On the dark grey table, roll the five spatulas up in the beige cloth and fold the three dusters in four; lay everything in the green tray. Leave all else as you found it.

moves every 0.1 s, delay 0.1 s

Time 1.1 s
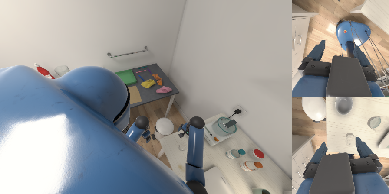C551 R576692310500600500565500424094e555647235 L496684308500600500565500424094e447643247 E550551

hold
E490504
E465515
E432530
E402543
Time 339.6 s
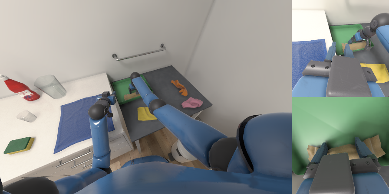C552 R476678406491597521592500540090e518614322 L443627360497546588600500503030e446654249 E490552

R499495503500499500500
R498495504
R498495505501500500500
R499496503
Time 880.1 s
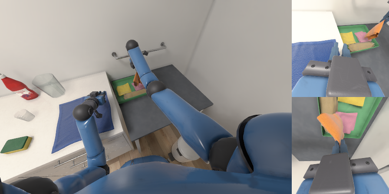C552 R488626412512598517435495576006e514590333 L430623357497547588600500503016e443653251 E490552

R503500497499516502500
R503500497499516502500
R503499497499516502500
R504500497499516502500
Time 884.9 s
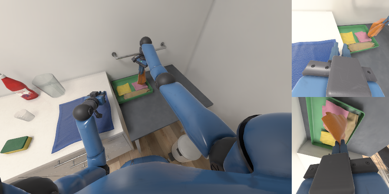C552 R491627412481598497577512437006e525583339 L430623357497547588600500503016e443653251 E490552

R500500505499515504500
R499500505499515504500
R498499507501515505500
R498501510502514506500
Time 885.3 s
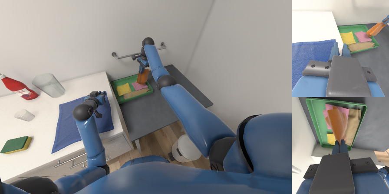C552 R491627415474597501559516421006e527586339 L430623357497547588600500503016e443653251 E490552

R498501513503514507500
R498501514504514507500
R498501514505513507500
R498501515505513507500
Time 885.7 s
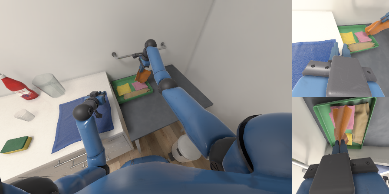C552 R490628421466593512538526411006e529591338 L430623357497547588600500503016e443653251 E490552

R498501515505514508500
R498501515505514508508
R498502516505512507500
R498502518506511506500
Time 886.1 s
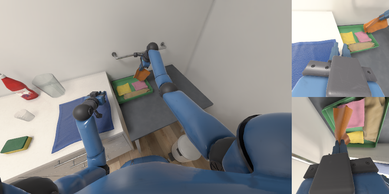C552 R489628427460587527516536408005e531597337 L430623357497547588600500503016e443653251 E490552

R497503521508509505508
R496503523510507505500
R496503523511506504500
R497504522511505504500
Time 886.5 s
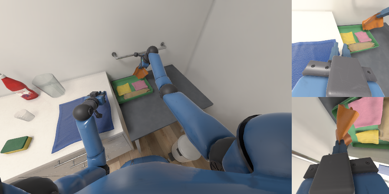C552 R488630437457580542501547412004e532599336 L430623357497547588600500503016e443653251 E490552

R497503518508504503500
R499502513506503502500
R499500507504502501500
hold
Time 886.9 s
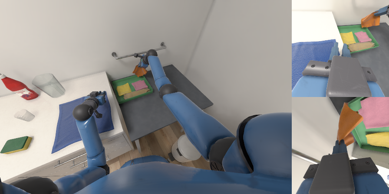C552 R487631444457573553494557418004e531599336 L430623357497547588600500503016e443653251 E490552

hold
hold
hold
hold
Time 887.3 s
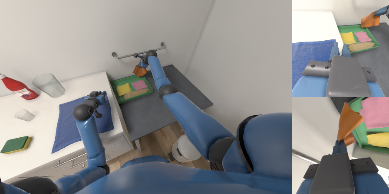C552 R486631444457572554494557418004e531599336 L430623357497547588600500503016e443653251 E490552

hold
hold
hold
hold
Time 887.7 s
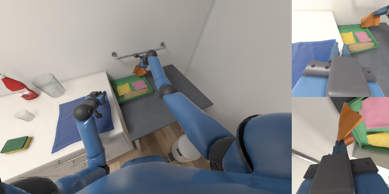C552 R486631444457572554494557418004e531599336 L430623357497547588600500503016e443653251 E490552

hold
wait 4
R500503499
R499506499501500500500
R498510498502500500500
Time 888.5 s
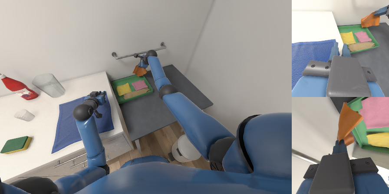C552 R486632444457572554494557418004e531600336 L430623357497547588600500503016e443653251 E490552

R497512497502500500500
R497511494503500500500
R498509491504500500500
R498506488504500500500
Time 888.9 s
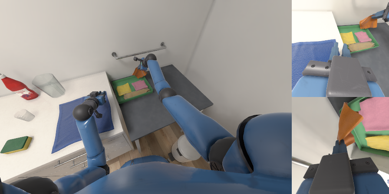C552 R485637443457571556494560420004e531605333 L430623357497547588600500503016e443653251 E490552

R498504487504500500500
R498504486504500500500
R498505486504500500500
R497506487504500499500
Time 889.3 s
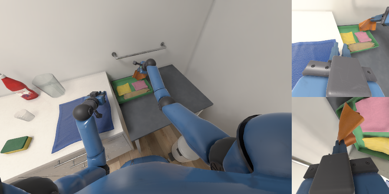C552 R484639437457567561494565424004e531616326 L430623357497547588600500503016e443653251 E490552

R497507488504500499500
R497507488504499500500
R498507488504499500500
R498507488505500499500
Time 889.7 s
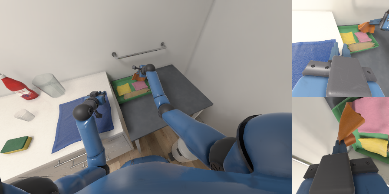C552 R483642432457563564495570428004e532624320 L430623357497547588600500503016e443653251 E490552

R497508489505500499500
R497509489504500499500
R497509490503500499500
R497511491503500499500
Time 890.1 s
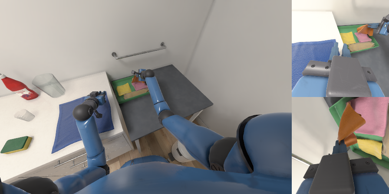C552 R482646427458560569496574433004e532630313 L430623357497547588600500503016e443653251 E490552

R497511491503499499500
R497511490503499499500
R497510490503500499500
R496511491502500499500
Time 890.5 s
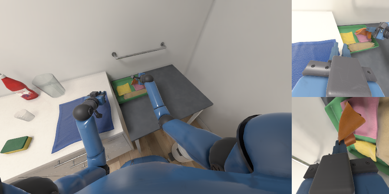C552 R481651422459557571498577436004e532635308 L430623357497547588600500503016e443653251 E490552

R496512492500499498500
R497513493499499498500
R497514493498499498500
R496514492497499497500
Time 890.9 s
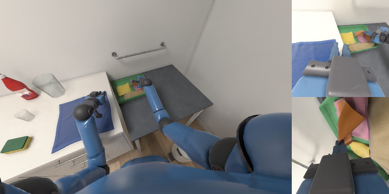C552 R479656419459558571501578437004e532637304 L430623357497547588600500503016e443653251 E490552

R495513492496499497500
R495513491495499497500
R495512491494499496500
R496510493494499496500
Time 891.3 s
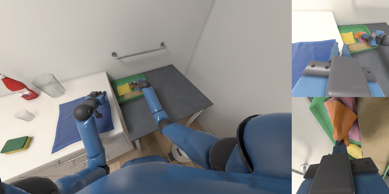C552 R477662415461563567505574433004e531638303 L430623357497547588600500503016e443653251 E490552

R498507495496499498500
R499504497
hold
hold
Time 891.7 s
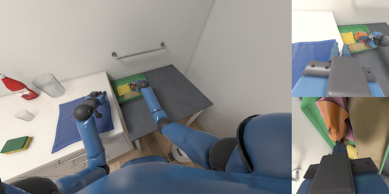C552 R476666413462569562508569429004e530637304 L430623357497547588600500503016e443653251 E490552

R500500500500500499500
hold
hold
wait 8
R500498500499500501505
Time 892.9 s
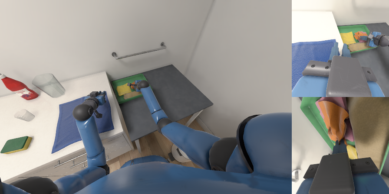C552 R476666413463569562509569428004e530637304 L430623357497547588600500503016e443653251 E490552

R501496502
R501494503499501501500
R501493504
R502492504499501501500
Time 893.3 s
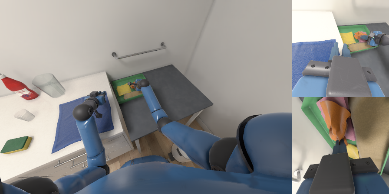C552 R476664414462569562507568427004e530636305 L430623357497547588600500503016e443653251 E490552

R502492504
R502492504499501501500
R502492504499501502500
R501494503
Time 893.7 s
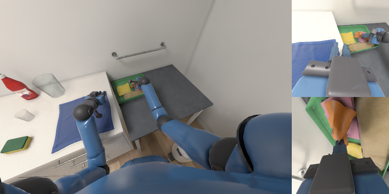C552 R477661416462570561505567426004e530634307 L430623357497547588600500503016e443653251 E490552

R500495502499500501500
hold
hold
hold
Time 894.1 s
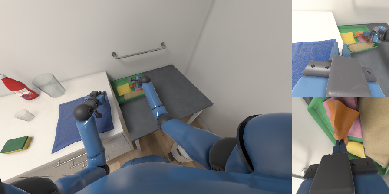C552 R477659417461570560504567425004e530633309 L430623357497547588600500503016e443653251 E490552

hold
R500498500 L500498500
R500493500e500493500 L500492500e500493499
R500485500e500485499 L500485499e501485498
R500478499e500480500 L501478499e500480500
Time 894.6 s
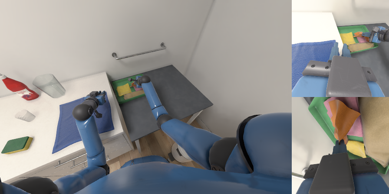C552 R477659416461570560504567425004e530634308 L430623357497547588600500503016e443654251 E490552

R501474499e500479500 L501474499e499479504
R500474500e499479501 L500475500e499479503
R500479500e500480500 L499479500e500480500
R500480500e500480500 L500480500e500480500
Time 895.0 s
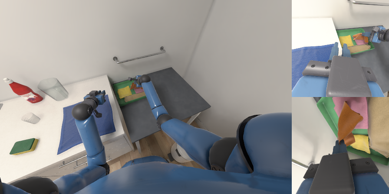C552 R477657417461570560504567426004e530634309 L430621357497547588600500503016e442654252 E490552

R500481500e500480500 L500481500e500480499
R500479500e500480500 L500480500e500480499
R500480499e500480499 L500480500e500480499
R500481499e500480499 L500480500e501480498
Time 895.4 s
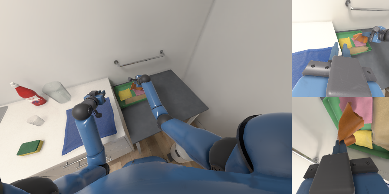C552 R477657417461570560504567426004e530634309 L430621357497547588600500503016e442654252 E490552

R500486500e500480499 L500485500e501480494
R500492500e500488499 L500493499e501488494
hold
hold
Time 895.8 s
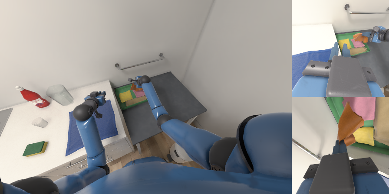C552 R477659417461570560504567425004e530633309 L430624357497547588600500503016e443653251 E490552

L500498501
hold
hold
hold
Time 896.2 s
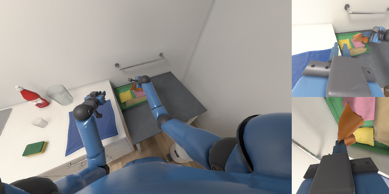C552 R477659416461570560504566425004e530633308 L430623357497547588600500503016e443653251 E490552

hold
hold
hold
hold
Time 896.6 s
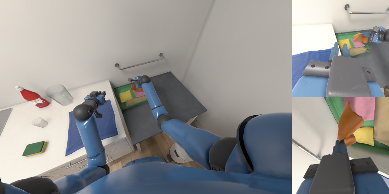C552 R477659416461570560504567425004e530633308 L430623357497547588600500503016e443653251 E490552

hold
hold
hold
hold
hold
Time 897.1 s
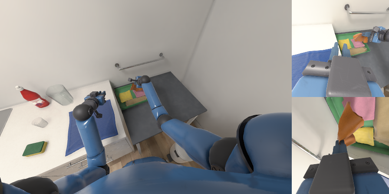C552 R477659416461570560504567425004e530633308 L430623357497547588600500503016e443653251 E490552

hold
hold
R503497500497500500500
R506493500492500500500
R510488501488499500500
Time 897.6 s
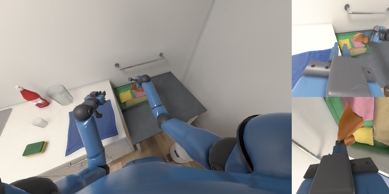C552 R478658417461572558504564423004e530633309 L430623357497547588600500503016e443653251 E490552

R513485501485498500500
R514485500484498499500
R513485498485497498500
R511488496489492497500
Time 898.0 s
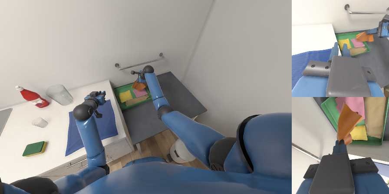C552 R484652417461583540506546411004e530625318 L430623357497547588600500503016e443653251 E490552

R511493494494486495500
R511495493497484494500
R510495493497484494500
R510495493497485494500
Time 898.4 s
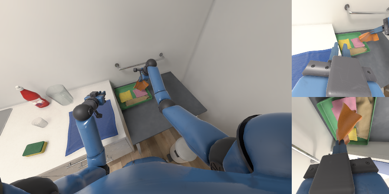C552 R488649414461589524528536411004e532618325 L430623357497547588600500503016e443653251 E490552

R511494493497485494500
R511495493497484494500
R510495494498484494500
R509496494499484494500
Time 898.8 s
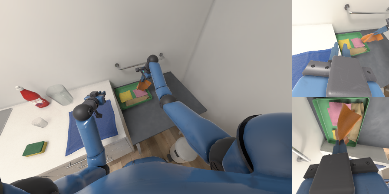C552 R493647411465593511551529419004e533613329 L430623357497547588600500503016e443653251 E490552

R507498494500484494500
R505498494501485494500
R505499494501485494500
R505499494501484494500
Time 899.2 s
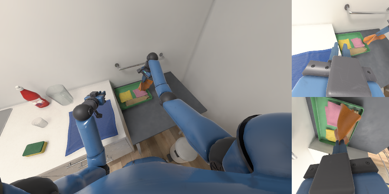C552 R496646409472596504571524434004e532609331 L430623357497547588600500503016e443653251 E490552

R505498495502484494500
R504498495502484494500
R505498495502484493500
R505499495502484494500
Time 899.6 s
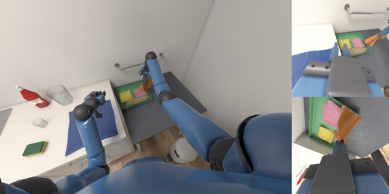C552 R498646406480598501587518454004e531608331 L430623357497547588600500503016e443653251 E490552

R505499495501485494500
R504499496501485495500
R503499497502484496500
R503500497502483496500
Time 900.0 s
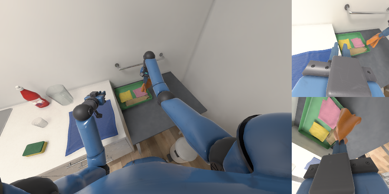C552 R500645405488599499597511477004e529607331 L430623357497547588600500503016e443653251 E490552

R503500497502483496500
R503499498502483497500
R503499498501484497500
R503499498501484497500
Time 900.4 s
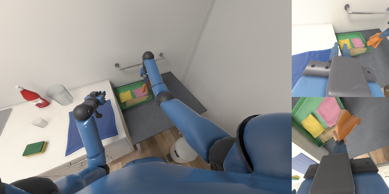C552 R501645404493600500600507503004e528608330 L430623357497547588600500503016e443653251 E490552

R502500498502483497500
R503500498502483497500
R503500498501484497500
R502500498501484497500
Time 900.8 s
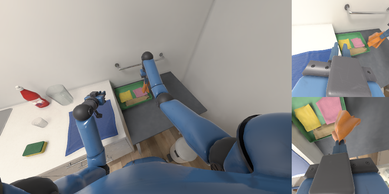C552 R503645403498600501596502528004e528609329 L430623357497547588600500503016e443653251 E490552

R502500499501483497500
R502499500500483497500
R502499500500484496500
R502499501500484496500
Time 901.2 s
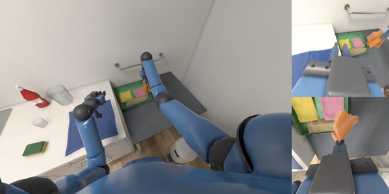C552 R503645403502600502586497551004e527610329 L430623357497547588600500503016e443653251 E490552

R502500500500483497500
R502500500500483497500
R502500500500484497500
R502499501500484497500
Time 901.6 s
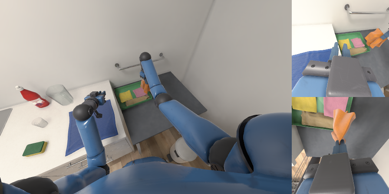C552 R504645403507600503570493572004e526609329 L430623357497547588600500503016e443653251 E490552

R502499501500483496500
R502500501500483496500
R502500501500484496500
R502499500500484496500
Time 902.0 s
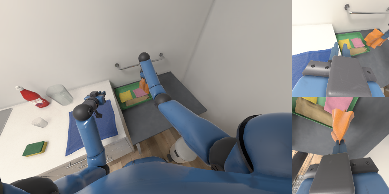C552 R505645403511599505549490587004e525609328 L430623357497547588600500503016e443653251 E490552

R503499500500484496500
R502499501500484495500
R502498501500484495500
R502498501500484495500
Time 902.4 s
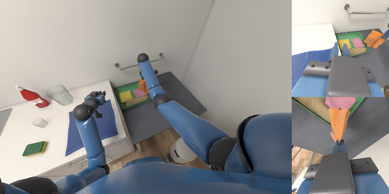C552 R506645404517598508525488596004e524610327 L430623357497547588600500503016e443653251 E490552

R503499501499484495500
R502499501499484495500
R502499501500484495500
R502499500500484496500
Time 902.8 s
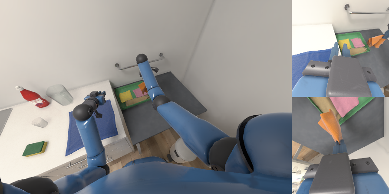C552 R507645404522597512500488599004e523611326 L430623357497547588600500503016e443653251 E490552

R502499500500483496500
R502499500499483496500
R502499500499484496500
R502499501500484497500
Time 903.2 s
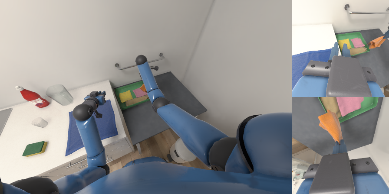C552 R508644404524596517474489596004e523614325 L430623357497547588600500503016e443653251 E490552

R502499501500483497500
R502498501499483497500
R502499500499484497500
R501499500500487498500
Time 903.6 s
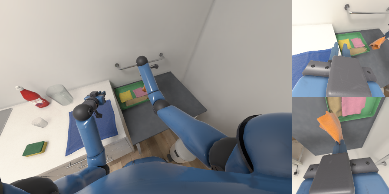C552 R509644405523595522450492586004e524617323 L430623357497547588600500503016e443653251 E490552

R501499500500491498500
hold
hold
R500500500500499500500
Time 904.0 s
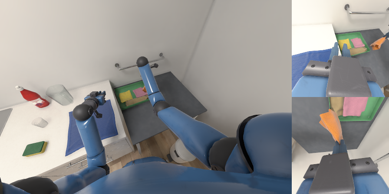C552 R509644405523594525441493580004e524618322 L430623357497547588600500503016e443653251 E490552

hold
R500500500500500500500
hold
hold
hold
